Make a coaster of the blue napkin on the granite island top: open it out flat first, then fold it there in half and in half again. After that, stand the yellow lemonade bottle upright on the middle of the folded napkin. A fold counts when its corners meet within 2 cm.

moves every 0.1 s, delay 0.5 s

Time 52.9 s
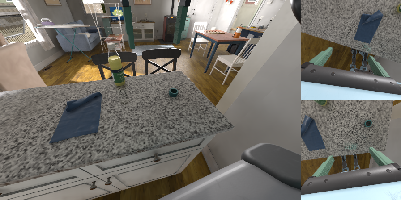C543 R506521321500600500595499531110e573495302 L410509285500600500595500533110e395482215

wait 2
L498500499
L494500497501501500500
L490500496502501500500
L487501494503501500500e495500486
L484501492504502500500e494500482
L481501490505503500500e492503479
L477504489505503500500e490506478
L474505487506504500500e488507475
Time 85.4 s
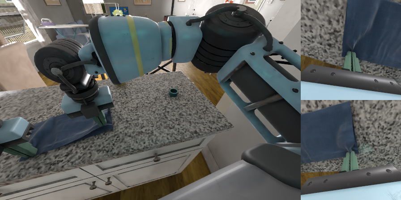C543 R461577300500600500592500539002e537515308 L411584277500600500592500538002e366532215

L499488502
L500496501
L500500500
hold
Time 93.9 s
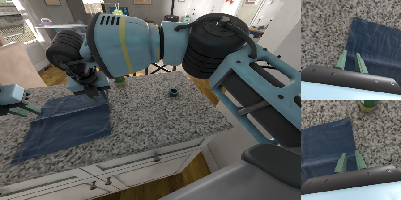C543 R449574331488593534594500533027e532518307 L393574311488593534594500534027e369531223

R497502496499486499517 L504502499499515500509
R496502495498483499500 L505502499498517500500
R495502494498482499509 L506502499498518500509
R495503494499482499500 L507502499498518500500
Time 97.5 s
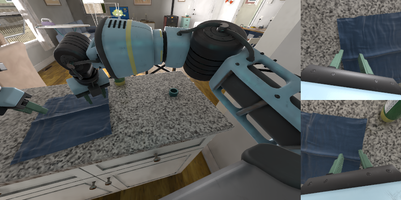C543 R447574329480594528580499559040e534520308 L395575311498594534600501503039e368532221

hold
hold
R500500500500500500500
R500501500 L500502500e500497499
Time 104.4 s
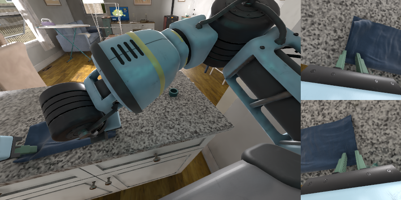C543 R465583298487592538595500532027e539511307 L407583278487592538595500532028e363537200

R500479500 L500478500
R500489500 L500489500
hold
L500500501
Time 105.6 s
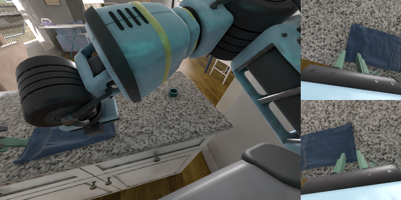C543 R465573297487591539595500532033e541507306 L409573281489594534595500532032e365531206

R497500496504500502500 L529498534488500496500
R499500498503500501500 L532499532491500497500
R500501499 L537502529495501498500
R500502500 L541505528
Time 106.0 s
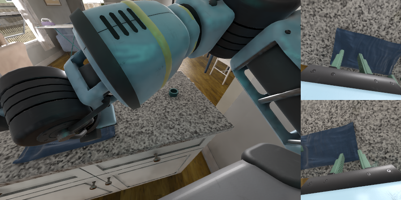C543 R463573294485587546595499532042e538505303 L420571299496599511595500531043e373526230

R500503500 L545508527e535499533
R500504500 L543508525e535498529
R500503500 L537507520
R499502500 L526505514
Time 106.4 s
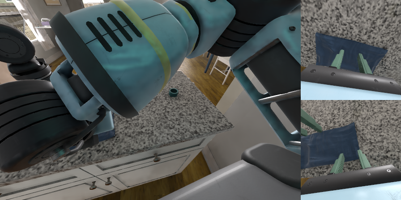C543 R463573294484585550595499532042e536504302 L432571311500600500595500531043e386523250

L512503507
hold
R500500499
hold
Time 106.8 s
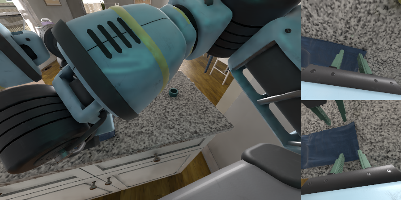C543 R463574294484585549595500532042e535504302 L450574321500600499595501531043e401524262

hold
R500507499 L499507496
R500514499 L498515492
R500517499 L498519492
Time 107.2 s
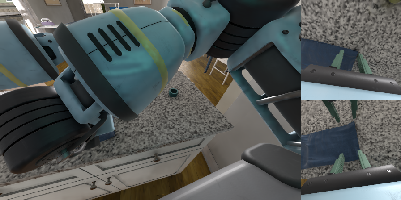C543 R463575294484585549595500532042e535504302 L453575323500600500595500531043e404524264

R500516499 L499518494
R501513499 L500514496
R500510500 L500510498
R500507500 L500507500
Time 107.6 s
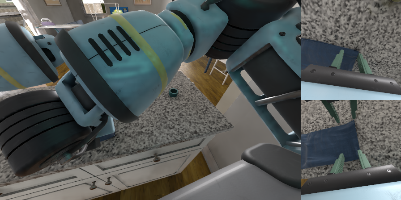C543 R463578293484585549595500532042e534506302 L453579321500600500595500531043e402526264

R500505500500500501492 L500505500500499500493
R499505500500500500500 L499504500
R498505499500500500490 L498504500499500500490
R496505499499500500493 L496504499499500500490
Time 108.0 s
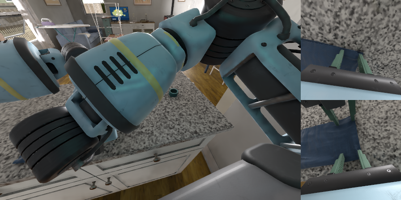C543 R463583293484585549595500532042e533509303 L453584320500600500595500531043e400529263

R495505499499500500490 L495504499500500500490
R494505498e495500497 L494504499500500500494e496498497
R494505498499500500490 L493504498499500500490
R493505498499500500490 L492504498
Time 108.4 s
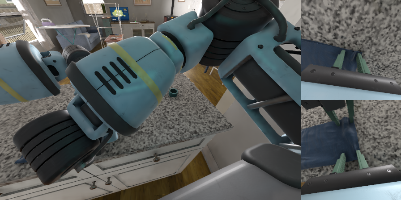C543 R462583293484585551595499531031e532509303 L452585320500600500595500531033e400529263

R493505498499500500497 L492504499500500500495
R494505498 L493504499
R495505498498499500495 L494504499500500500495
R495505498 L495504499
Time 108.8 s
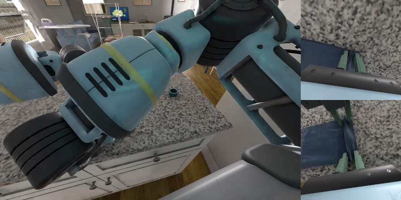C543 R460583292484585551595499531012e530508302 L450584319500600500595500531013e399528262

L496504499
L497504500499500501500
R498504499 L497503500
R497497499 L497496500
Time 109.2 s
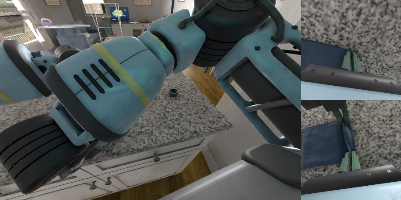C543 R458583292484585551595500531002e528508301 L449584318500600501595499531002e397528261

R496488499 L496487499
R497479499 L496478499
R498476498 L497476499
R498484499 L499485499
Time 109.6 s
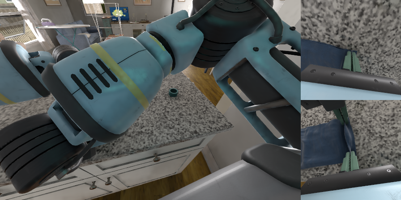C543 R458583291484585550595500531002e528509301 L448584318500600500595500531002e396528261

L499495500
hold
hold
hold
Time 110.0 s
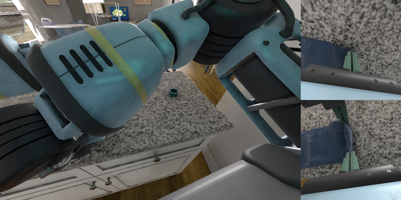C543 R456575291484585550595500531002e529506300 L446576318500600500595500531002e396525259

R501488508502495501500 L502488508
R501475516504491502500 L503476516e516487508
R503466521504489502500 L505467521e521483509
R503462522504488502500e529494509 L505464522e525483510
R502461521505488502500e528502512 L504462522
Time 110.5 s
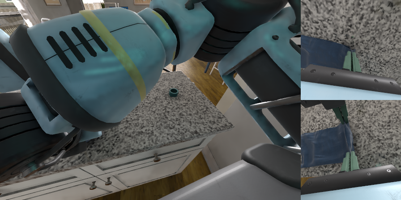C543 R456574291484585550595500531002e529505299 L446575318500600500595500531002e396524259

R502461521505489503500 L504461522501500500500
R503459520505492503500 L504459521504502501500
R503457518506493504500e521496503 L503458520508503502500
R503455516506494504500e518501505 L502455519510504503500
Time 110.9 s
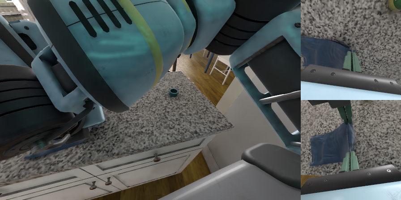C543 R457563298475582551590500544002e540502302 L447565324500600500595500531002e405519263

R503454517505495504500 L503454520510505503500
R503456515505495505500 L503456519510505503500
R503460512506494505500 L502461516511504503500
R502470508506494505500e512502502 L501471512511504503500
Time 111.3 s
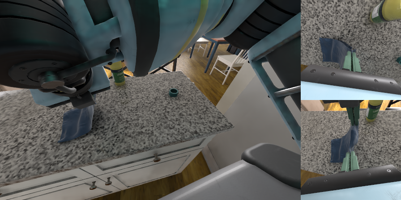C543 R458543307463576553582500557002e550501305 L449545335499600505596500529002e417511266

R498482503505494504500e505510506 L497484508509504502500
R484505496503496502500e488512506 L483506501504503501500e475500492
R468525489501498501500e472510502 L468525493497501499500e461508492
R458533484500495500500 L459534487490499497500e465515495
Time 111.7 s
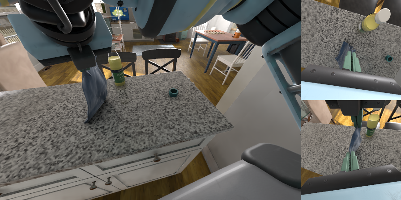C543 R459527314455570556578500563002e557499305 L451528342496598518597500523002e428503265

R458532483500490500500 L458534485486497496500
R461530483499487500500 L462532485484496497500
R462530483499487500500 L463532485484496497500
R460535483501487502500 L461536486490495498500
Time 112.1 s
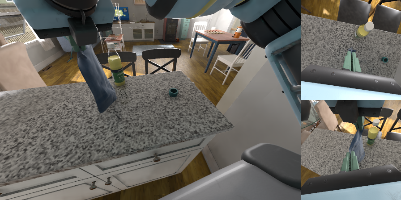C543 R455523315449564557574500567002e553503307 L447524343494596526598501518002e420503263

R459539483502487504500 L458540486496494499500
R462540483503487505500 L461540487500494500500e459518482
R466538484503487506500 L466539489500495500500e466516482
R471535485502487506500 L471535490500497500500
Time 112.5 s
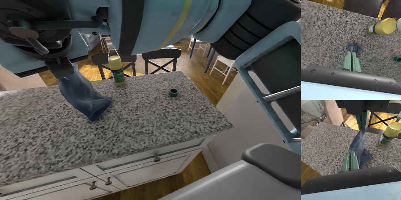C543 R439536309442565549564500577002e541510307 L430537336499600506598500522002e412510263

R474532486502486506500 L473532492
R478527487502486506500 L478528494
R485521489501488505500 L485522496
R496515493499497500500 L496515499
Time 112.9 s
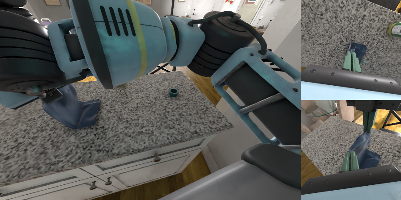C543 R421553303429558539548499588002e532522308 L412555330500600500595500530002e397518257

R506510496496506495500 L505510502501499500500
R513507498495511492500 L514508505
R517506501495512491500 L519506507
R519506502495513490500 L521506508
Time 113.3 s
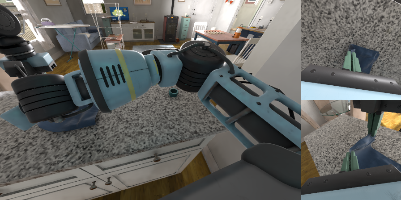C543 R412564300419551528533499595002e529532309 L403566327500600499595500531002e390524253

R520506503495513490500 L521506507
R520507503494513491500 L520507507e510499509
R519508504493513492500 L520507507
R519509504493513493500 L520508506
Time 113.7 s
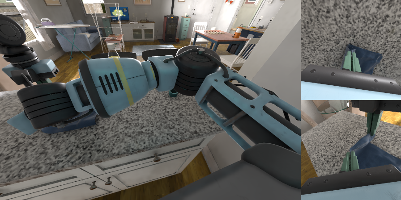C543 R417568302429560536546500589002e527530308 L408569329500600500595500532002e391525255

R519509504493514493500 L519509506
R517508504493514493500 L516508505
R513506503494513493500 L513506504
R507503501496508496500 L507503502
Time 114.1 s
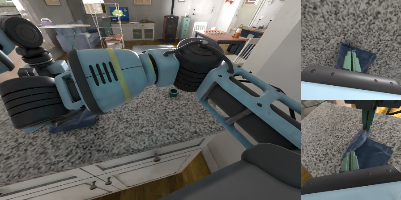C543 R424569304443570543560500580002e527527307 L415571331500600500595500532002e395525258

R502501500
hold
hold
R503504498499506499500 L504503498500501500500
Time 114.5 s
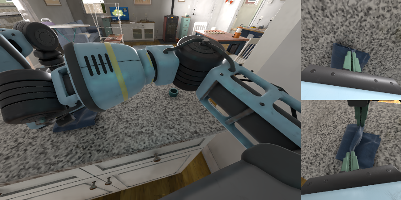C543 R431572307460579546575500566002e525526306 L423574334500600500595500532002e398527261

R506507495498512498500 L509507496500503500500
R508509493497514498500 L511509494500503500500
R509509493497514498500 L512509494500503500500
R509511495497514498500 L512510496500503500500
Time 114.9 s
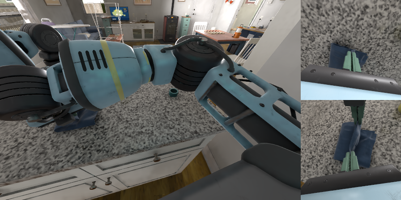C543 R433573307464581546579500562002e525526306 L424574334500600500595500532002e399527261

R508511497497513499500 L510511497500503500500
R507511499498508499500 L507511499
R505511500 L505511501
R503510501 L503510501
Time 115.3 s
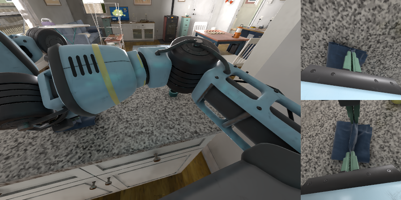C543 R436577304476584549590500544002e521527304 L429578332500600500596500527002e398528261

R501508501500500500510 L501508501500500500510e501501501
R501505500500500500506 L500505500500500500506e501498501
R502502500500500500509 L502502500500500500504
R503503501 L503502501
